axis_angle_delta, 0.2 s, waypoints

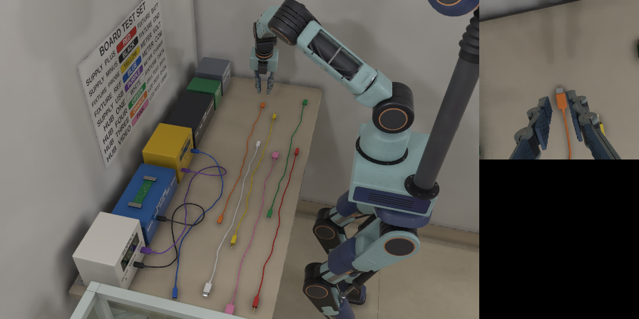R 464 -361 83, 2 -24 -97, -100 -9 0, 25. Base. Camera 165 1074 1074, 19 -70 -68, -96 -27 0

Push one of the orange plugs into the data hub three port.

position: 0.1 0.9 -3.4; rotation: -0.33 -0.64 -0.70 0.4
base: 0.0 0.0 0.0
